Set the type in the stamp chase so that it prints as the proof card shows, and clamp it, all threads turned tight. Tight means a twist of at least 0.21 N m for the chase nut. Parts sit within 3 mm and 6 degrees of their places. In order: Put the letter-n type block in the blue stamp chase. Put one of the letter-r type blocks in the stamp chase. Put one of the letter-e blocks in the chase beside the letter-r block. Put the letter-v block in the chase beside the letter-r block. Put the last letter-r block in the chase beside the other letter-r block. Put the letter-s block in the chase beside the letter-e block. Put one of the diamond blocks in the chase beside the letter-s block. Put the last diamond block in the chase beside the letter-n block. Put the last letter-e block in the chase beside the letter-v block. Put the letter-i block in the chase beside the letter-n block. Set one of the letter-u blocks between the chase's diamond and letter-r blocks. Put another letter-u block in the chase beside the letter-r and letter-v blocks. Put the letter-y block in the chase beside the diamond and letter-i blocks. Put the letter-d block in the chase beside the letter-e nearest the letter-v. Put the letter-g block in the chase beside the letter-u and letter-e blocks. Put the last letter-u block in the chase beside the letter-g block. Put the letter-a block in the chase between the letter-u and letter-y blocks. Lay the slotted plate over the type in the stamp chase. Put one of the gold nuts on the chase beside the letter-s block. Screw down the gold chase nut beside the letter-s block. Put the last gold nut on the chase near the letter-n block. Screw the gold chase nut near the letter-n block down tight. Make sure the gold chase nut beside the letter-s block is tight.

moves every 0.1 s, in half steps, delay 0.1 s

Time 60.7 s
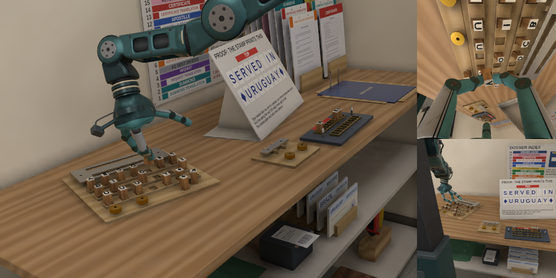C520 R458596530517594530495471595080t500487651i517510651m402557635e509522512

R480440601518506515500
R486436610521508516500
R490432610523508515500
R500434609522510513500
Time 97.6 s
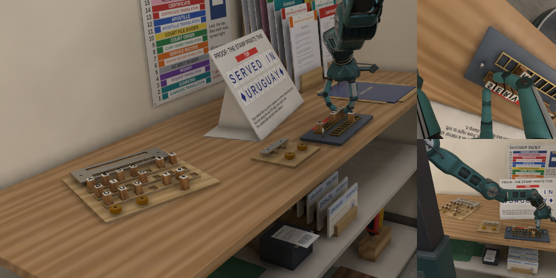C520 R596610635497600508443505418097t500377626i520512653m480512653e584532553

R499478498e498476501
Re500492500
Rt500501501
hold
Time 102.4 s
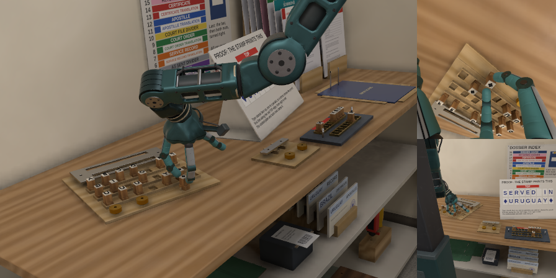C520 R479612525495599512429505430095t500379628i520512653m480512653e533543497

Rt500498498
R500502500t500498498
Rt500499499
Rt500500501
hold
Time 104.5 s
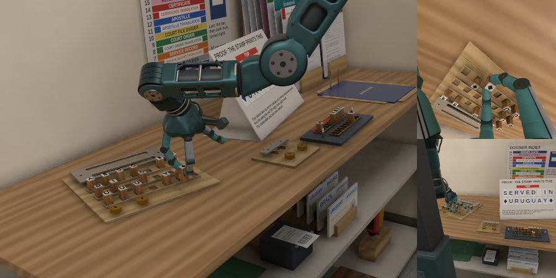C520 R480605528497599513429507430087t500378627i515509651m486508650e534543498

R544468607508502482500
R553478615508502480500
R563480613505504479500
R570480606504504477500
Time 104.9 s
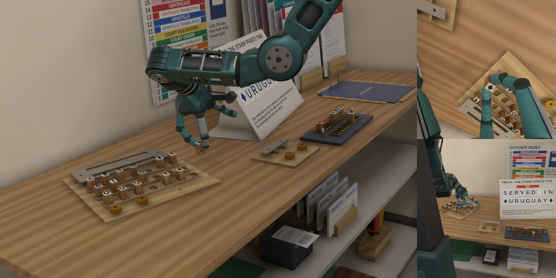C520 R492600551511598516430519432087t500378627i515509651m486508650e535542507

R574478602504502477500
R579478598502502476500
R587476596499502475500
R587476591497500474500
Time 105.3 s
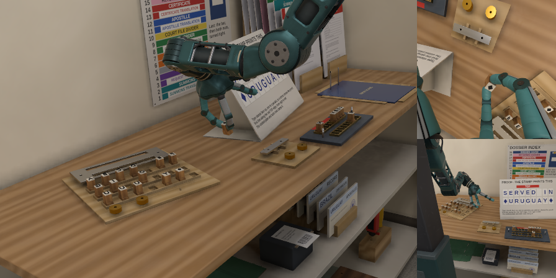C520 R507596569525595516432529433087t500378627i515509651m486508650e537542514

R592476585495500474500
R597474581492500473500
R600474578488498474500
R601474576485496476500
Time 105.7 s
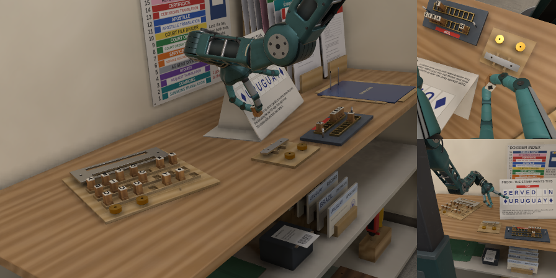C520 R528590586543590510438537431087t500378627i515509651m486508650e541540523

R603476575479492478500
R603480575474488482500
R602488579469480490500
R596498586464472501500
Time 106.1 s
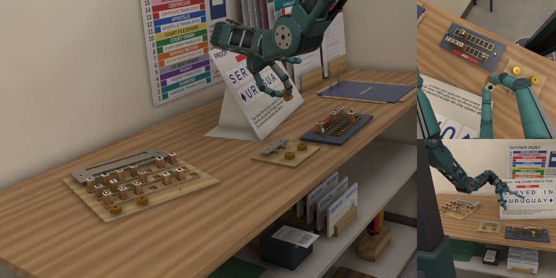C520 R553585603555584496450529418087t500378627i515509651m486508650e549536536

R589520591463466522500
R583540591469468543500
R588552582486480559500
R600554567499496566500
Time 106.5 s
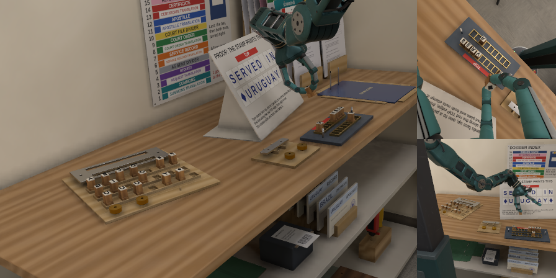C520 R569591619539591487464502407087t500378627i515509651m486508650e559533546

R614548547512512566500
R618536531517522558500
R613528516519528546500
R602520509519526534500
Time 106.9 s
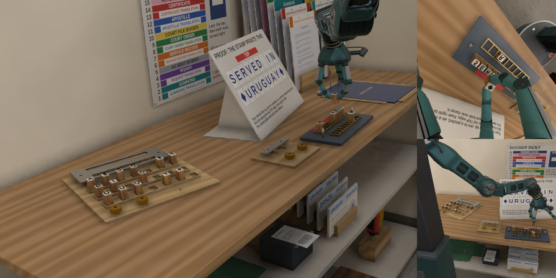C520 R592600628496600494457493410087t500378626i515509651m486508650e581532550

R578518503515522522500
R558516500510516515500
R530510500505508509500
hold
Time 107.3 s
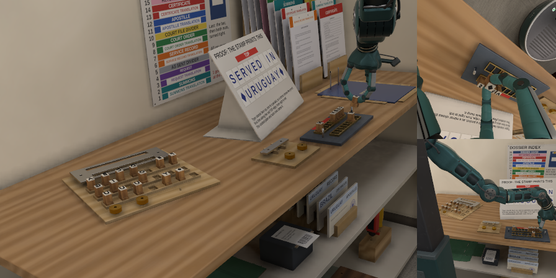C520 R607604628480598505446493416087t500378626i515509651m486508650e594533548

R500500500502500499500
hold
hold
R496510501494500496500
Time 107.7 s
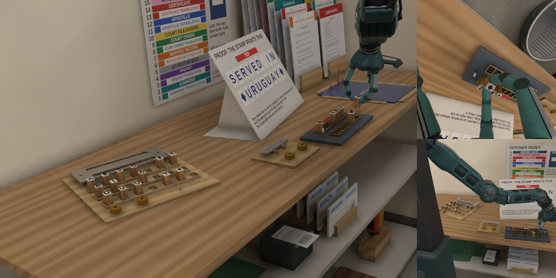C520 R607604628480598506445494416087t500378627i515509651m486508650e594534547

R494520502489498493500
R494524502492498495500
R498526501
R499522498
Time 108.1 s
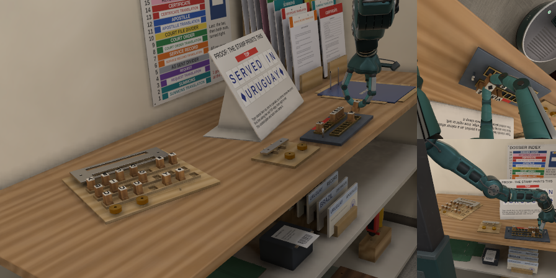C520 R606609629484599500446491416087t500378627i515509651m486508650e593529552

R499516498
R500510500
R500508500
R503506501
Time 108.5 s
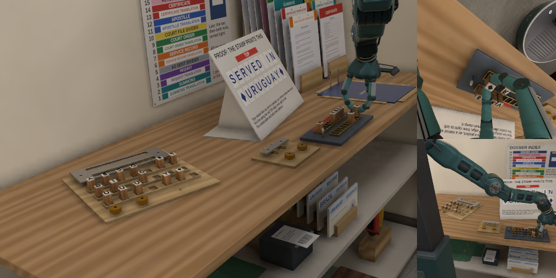C520 R606611628483599500446491416087t500378627i515509651m486508650e594527554

hold
R504500500
hold
R502502499501500497500
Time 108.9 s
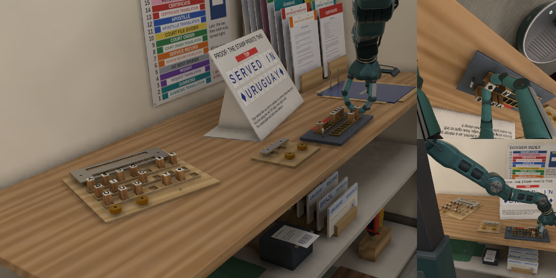C520 R607612629484599500446491416087t500378627i515509651m486508650e594526555

R497506499502500493500
R493508498503500484500
R490506497504500477500
R490506497503500480500
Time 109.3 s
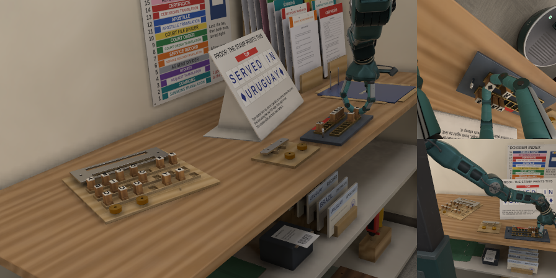C520 R606613629491600502446497416087t500378627i515509651m486508650e592528554

R493504498503500484500
hold
hold
hold
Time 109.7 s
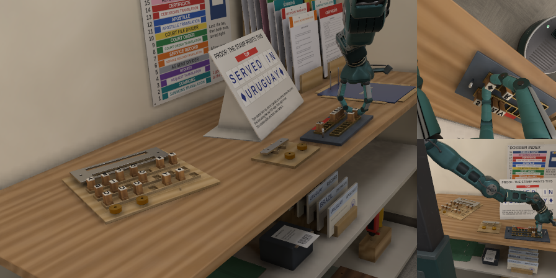C520 R606614628501600503445503416087t500378627i515508651m486508650e588531551

Rt500498498i503502500m497502500
hold
hold
Rt500501500i503502499m497502499
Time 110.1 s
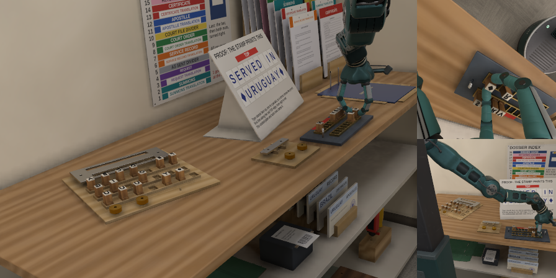C520 R606614628500600503445503416092t500376625i517510651m484509650e588531551

Rt500501501i504502500m496502500
Rt500499498i503502501m496503501
Rt500498498
Rt500498497
